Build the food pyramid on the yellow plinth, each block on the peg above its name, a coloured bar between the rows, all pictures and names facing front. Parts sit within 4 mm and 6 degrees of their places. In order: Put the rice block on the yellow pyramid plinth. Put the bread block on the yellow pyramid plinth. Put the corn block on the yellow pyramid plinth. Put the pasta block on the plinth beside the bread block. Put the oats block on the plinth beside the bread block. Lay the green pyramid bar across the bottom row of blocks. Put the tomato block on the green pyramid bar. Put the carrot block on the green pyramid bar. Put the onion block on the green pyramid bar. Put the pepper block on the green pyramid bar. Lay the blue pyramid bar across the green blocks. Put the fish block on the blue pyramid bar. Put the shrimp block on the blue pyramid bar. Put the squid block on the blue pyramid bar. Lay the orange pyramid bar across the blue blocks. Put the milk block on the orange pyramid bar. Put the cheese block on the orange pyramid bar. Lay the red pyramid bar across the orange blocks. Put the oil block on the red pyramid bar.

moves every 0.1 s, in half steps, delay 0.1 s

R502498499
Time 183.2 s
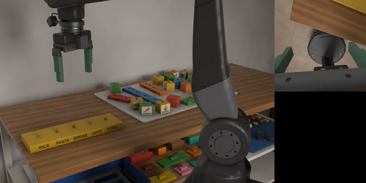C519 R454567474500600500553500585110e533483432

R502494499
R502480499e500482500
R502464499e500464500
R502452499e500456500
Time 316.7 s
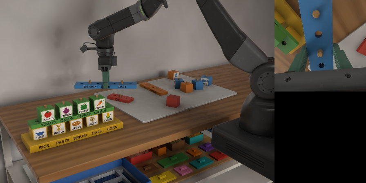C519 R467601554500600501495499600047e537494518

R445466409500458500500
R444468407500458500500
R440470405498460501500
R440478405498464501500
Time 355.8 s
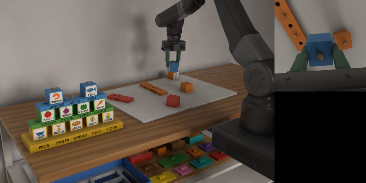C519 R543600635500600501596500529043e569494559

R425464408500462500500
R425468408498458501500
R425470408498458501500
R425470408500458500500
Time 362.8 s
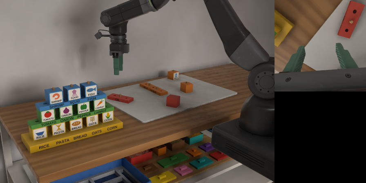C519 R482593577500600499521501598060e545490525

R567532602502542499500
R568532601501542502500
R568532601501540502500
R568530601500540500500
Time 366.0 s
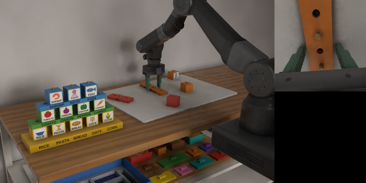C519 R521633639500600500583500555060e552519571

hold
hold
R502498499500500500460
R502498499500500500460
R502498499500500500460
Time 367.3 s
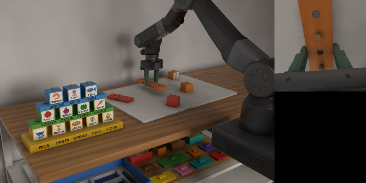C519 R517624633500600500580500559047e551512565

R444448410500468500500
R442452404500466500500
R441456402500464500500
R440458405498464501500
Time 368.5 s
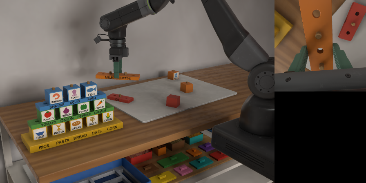C519 R478595572500600500510500600047e543491524

R440458405498462501500
R443460406500464500500
R443460406500464500500
R442460404498464501500
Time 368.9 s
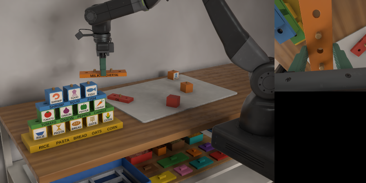C519 R464587550501600500480500598047e540490513

R441462402498466501500
R440468401500468500500
R442482404500470500500
R448496412498476501500
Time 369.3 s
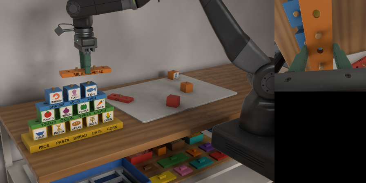C519 R450579529501600500455500589047e535493503

R466516441498486501500
R483530470
R495522489
hold
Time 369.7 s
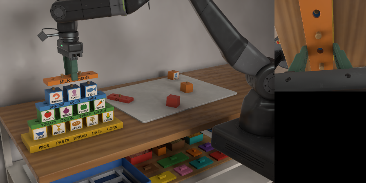C519 R441582515501600500444500583047e529498497

hold
hold
R503498501
hold
R504498502
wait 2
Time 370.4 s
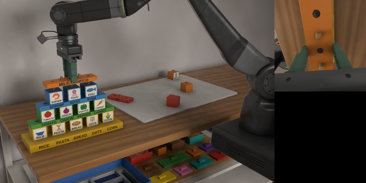C519 R441583515500600500445500583047e529499497

R504498499
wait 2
R503502498
R503506498
R503510498
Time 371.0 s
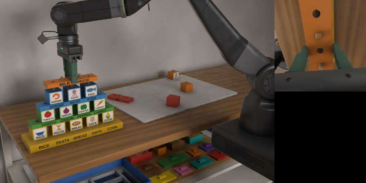C519 R442583515500600500445500583047e529499497

R504512499
R504510499
R503506501
R502502499
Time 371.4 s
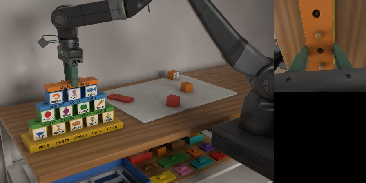C519 R442586515500600500445500583047e528499497

hold
hold
R503500501500500500510
hold
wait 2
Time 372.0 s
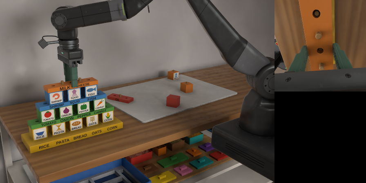C519 R442587515500600500445500583047e528500497

hold
R503496498
R503480501
R506452506
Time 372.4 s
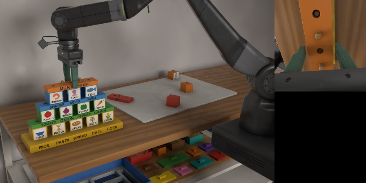C519 R442587515501600500445500583057e528500497

R516440532
R531448570501498502500
R542470601500496500500
R549498611
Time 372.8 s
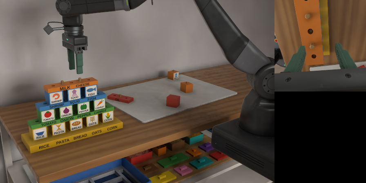C519 R446576526500600500444500583057e532495501

R548520614500498500500
R547530613500496500500
R549534611500496500500
R549536611501496502500
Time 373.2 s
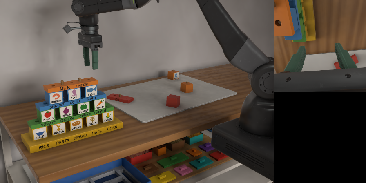C519 R456581551500600499442501581057e536494512

R549536611503496501500
R548536610502496499500
R548536610500496500500
R547536613
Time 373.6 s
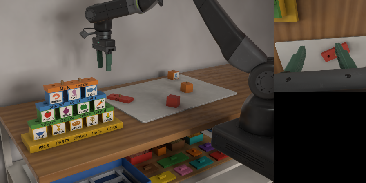C519 R466589576500600500439500579057e537496525

R547534613501496502500
R548536610
R548536610502496499500
R548536610502496499500
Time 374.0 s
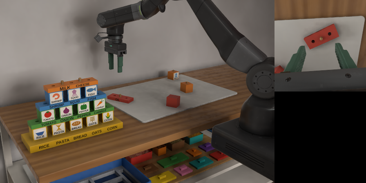C519 R476598601500600499437500578057e538502539

R548536610
R548536610501496502500
R546536611
R546536611500498500500
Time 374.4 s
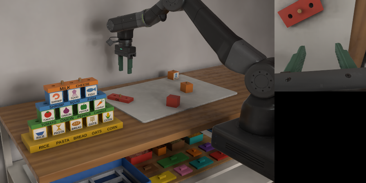C519 R486606625500600500435500576057e539513554

R547536608502498499500
R545534602503496501500
R538528587
R529522567
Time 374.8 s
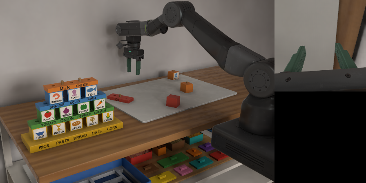C519 R496614649500600500433500574057e542530570

R518514538500500500500
R509504513
hold
R501496497
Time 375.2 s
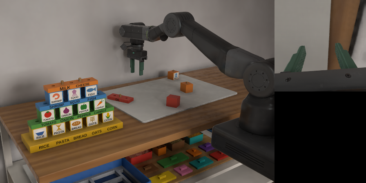C519 R499617657500600500433500574057e543541576

hold
B500497500
B500488500
B499475500
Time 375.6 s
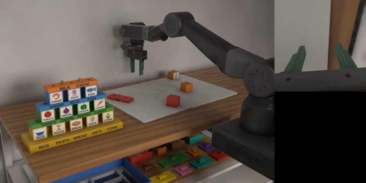C519 R500617657500600500433500574057e543541576

B499462500
B499452500
B499445501
B499440501
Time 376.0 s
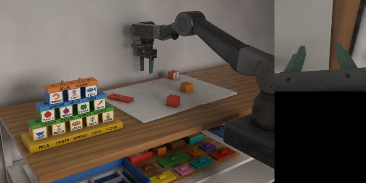C519 R515617667500600500433500574057e556541585

B499438500
R502498499 B499439500
B499443500
B499450500
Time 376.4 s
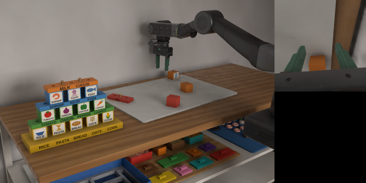C519 R538617681500600500433500574057e579541599

B499459500
B499470500
B499482500
hold
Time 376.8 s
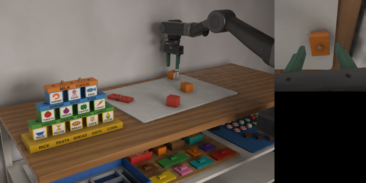C519 R552617690499600500433500574057e595541609

hold
hold
hold
hold
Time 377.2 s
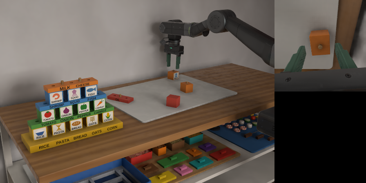C519 R552617690500600500433500574057e596541610

hold
hold
R506494501
R508490502
R508492502
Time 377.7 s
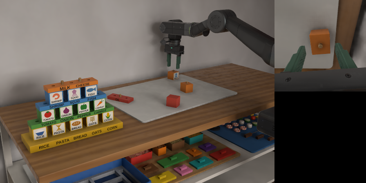C519 R552616690500600500433500574057e596541610

R504496499
hold
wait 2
R501498497
R499498496
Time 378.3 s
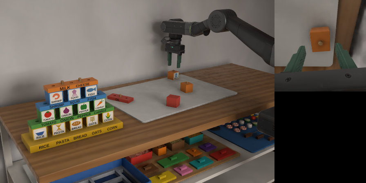C519 R553616691500600500433500574057e597540610

hold
hold
hold
R502516496
R502534496
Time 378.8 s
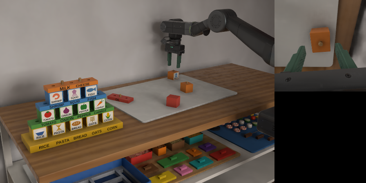C519 R553616691500600500433500574057e596540610

R502546499
R502548499498502501500
R502542499
R502528499500500500500
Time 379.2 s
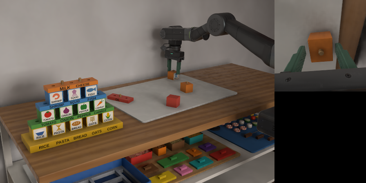C519 R553626691499600499434500575057e596544611

R502512499
hold
hold
hold
R501498497500500500460
